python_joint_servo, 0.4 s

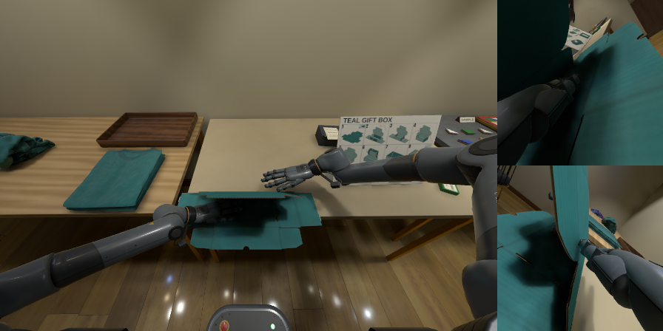R joints 83 62 -126 83 11 46 53, 548 -156 820, 0 26 -97, 2 97 26, 27, tips 60 103 74, 33 140 100, 6 152 102, -22 144 97. L joints 14 64 -54 118 71 -17 -27, 453 111 736, 17 -29 -94, -43 84 -34, 29, tips 58 -103 74, 33 -143 96, 6 -154 100, -22 -144 97. Torso joints 622. Base. Head 0 45. Camera 129 0 1379, 71 0 -71, 0 -100 0
right.servo_j([1.457, 1.075, -2.202, 1.445, 0.184, 0.810, 0.927])
right.gripper.move(0.027)
right.move_thumb(0.060, 0.103, 0.074)
right.move_index(0.033, 0.140, 0.100)
right.move_middle(0.006, 0.152, 0.102)
right.move_ring(-0.022, 0.144, 0.097)
left.servo_j([0.250, 1.121, -0.938, 2.060, 1.232, -0.293, -0.471])
left.gripper.move(0.029)
left.move_thumb(0.058, -0.103, 0.074)
left.move_index(0.033, -0.143, 0.096)
left.move_middle(0.006, -0.154, 0.100)
left.move_ring(-0.022, -0.144, 0.097)
torso.move(0.622)
base.move(0.000, 0.000, 0.000)
head.move(-0.001, 0.786)

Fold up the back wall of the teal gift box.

right.servo_j([1.435, 1.091, -2.202, 1.492, 0.160, 0.782, 0.895])
right.gripper.move(0.028)
right.move_thumb(0.061, 0.103, 0.074)
right.move_index(0.033, 0.143, 0.095)
right.move_middle(0.006, 0.153, 0.101)
right.move_ring(-0.022, 0.143, 0.098)
left.servo_j([0.254, 1.103, -0.942, 2.043, 1.188, -0.350, -0.431])
left.gripper.move(0.014)
left.move_thumb(0.058, -0.104, 0.073)
left.move_index(0.032, -0.137, 0.103)
left.move_middle(0.006, -0.145, 0.110)
left.move_ring(-0.021, -0.139, 0.102)
